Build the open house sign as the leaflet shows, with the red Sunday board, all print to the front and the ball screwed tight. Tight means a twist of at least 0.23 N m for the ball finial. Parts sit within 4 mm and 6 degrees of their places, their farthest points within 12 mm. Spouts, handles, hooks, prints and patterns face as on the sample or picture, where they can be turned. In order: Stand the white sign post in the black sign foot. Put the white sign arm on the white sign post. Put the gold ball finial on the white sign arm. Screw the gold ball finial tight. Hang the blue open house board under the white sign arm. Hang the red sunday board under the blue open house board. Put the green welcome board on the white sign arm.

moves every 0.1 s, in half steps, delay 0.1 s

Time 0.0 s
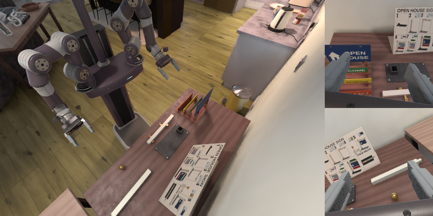C554 R393682329570529434428522434094e360598382 L513666434560550438425510435094e462570473

hold
B503498501
B511493505
R500500497 B522486510
B533480514
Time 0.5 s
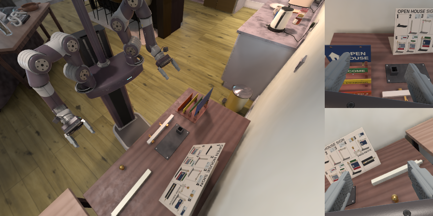C554 R395681327570529435429522433094e360598380 L514666433561550438425509434094e462570471

R503506486 B541475518
B547471521
B551469522
L500498503 B552468523
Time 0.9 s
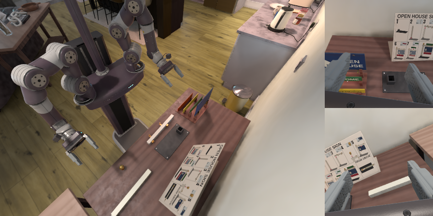C554 R407682303574529439433522429094e368598357 L519666416564550442429510430094e465570454

B551469522
B547471521
B541475518
B532480514
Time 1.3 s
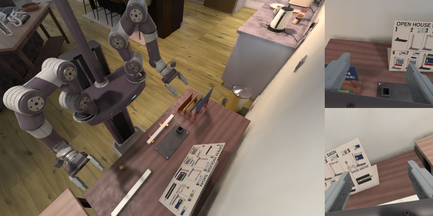C554 R421682278578529444438522425094e379598330 L526666398568550447434510425094e469570432

B523486510
B512493506
hold
hold
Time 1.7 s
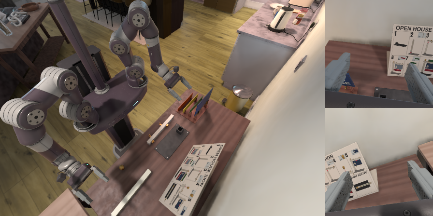C554 R428682269579529447440522423094e385598317 L529666392569550449436510424094e472570422

hold
hold
hold
hold
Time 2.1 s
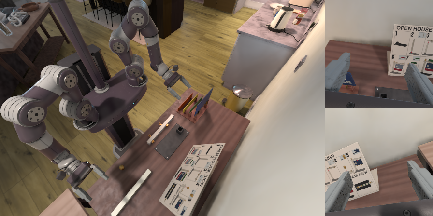C554 R427682270579529446440522423094e385598317 L529666393569550448436510424094e472570422

hold
hold
hold
R510536498495472511466e488524459
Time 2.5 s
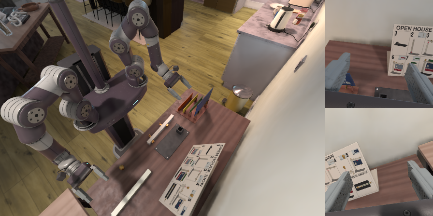C554 R427682270579529446440522423094e386598317 L529666393569550448436510424094e472570422

R518574495489444522500
R518588490488436525500
R516588491488436525500
R514588495487436526500
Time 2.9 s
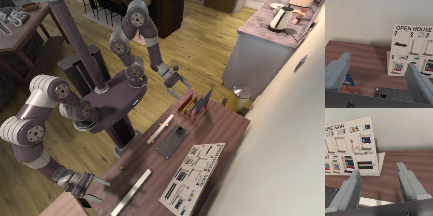C554 R431697268590539478473509404060e384608305 L529666392569550448436510424094e471570422

R512586496487436526500
R510586498487436526500
R509586496487436526500
R508586494487436526500
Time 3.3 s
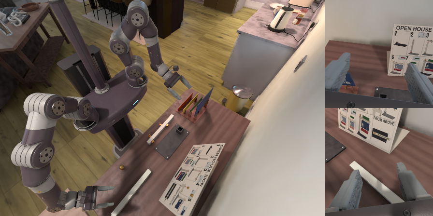C554 R434717267581555518523498403060e388623291 L529666393569550448436510424094e471570422

R507586493487436526500
R504586492487438526500
R503586493486442525500
R504580499490458517500
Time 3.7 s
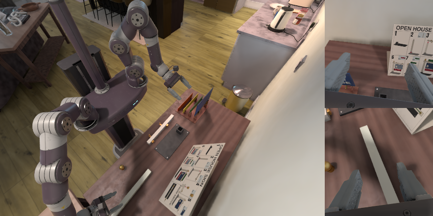C554 R435736264553572546567498426060e399639281 L529666392569550448436510424094e471570422

R506570505494476509500
R505542507496490505500
hold
hold
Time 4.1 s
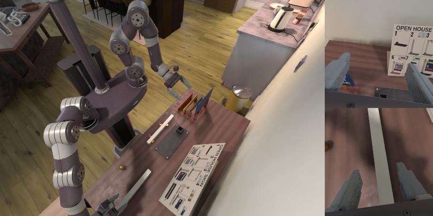C554 R436749264539577551579501438060e405653280 L529666392569550448436510424094e471570422

hold
hold
hold
R500496503
hold
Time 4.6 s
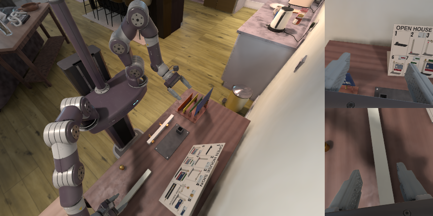C554 R436749265540577550578500438060e406653280 L529666392569550448436510424094e471571422

hold
hold
R506524505
R513550508
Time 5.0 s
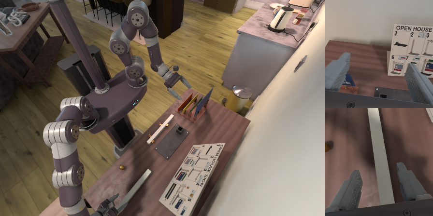C554 R436749265540577550578500438060e405652280 L529666393569550448436510424094e471571422

R512556511
R509550509
R506540508497502500500
R503530508
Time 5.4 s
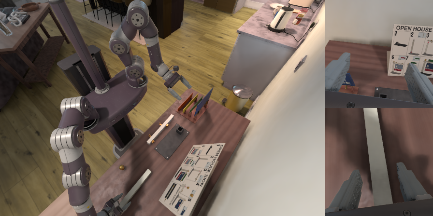C554 R438761267540577551578501438060e407664281 L529666392569550448436510424094e471570422

R501514504
hold
hold
R500498503
R500498503500500500460
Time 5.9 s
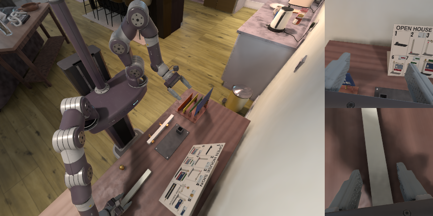C554 R439764267540577550578500437060e407668282 L529666392569550448436510424094e471571422

R500498503500500500460
R500498503500500500460
R500498503500500500471
R500496500
R500484500
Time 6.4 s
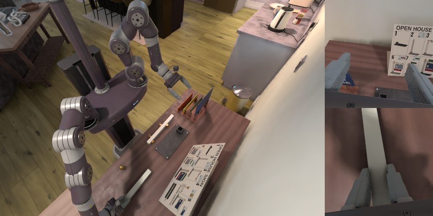C554 R439764267540577550578500437030e407668282 L529666392569550448436510424094e471571422

R500470503
R500454503
R500440503
R500434503
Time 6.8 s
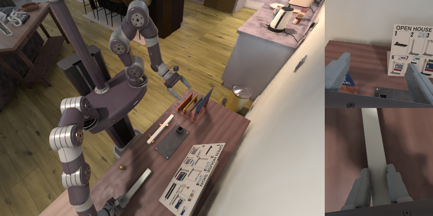C554 R439759267540577549578500437030e407661281 L529666392569550448436510424094e471571422

R500436503
R500460503
R498484501
hold
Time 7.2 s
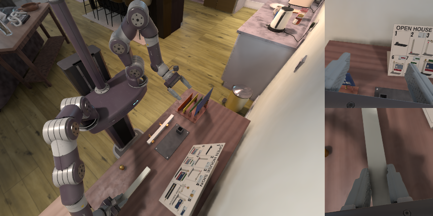C554 R439747267540577549578500437030e407649281 L529666393569550448436510424094e471571422

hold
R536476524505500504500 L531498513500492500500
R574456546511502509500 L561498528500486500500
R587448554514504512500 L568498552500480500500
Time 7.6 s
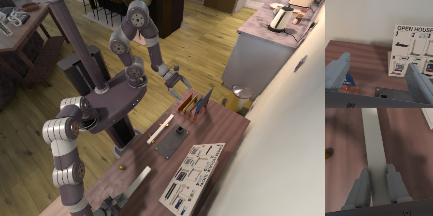C554 R441745269539577551578502437030e410647281 L531666393571550450438510422094e472571422

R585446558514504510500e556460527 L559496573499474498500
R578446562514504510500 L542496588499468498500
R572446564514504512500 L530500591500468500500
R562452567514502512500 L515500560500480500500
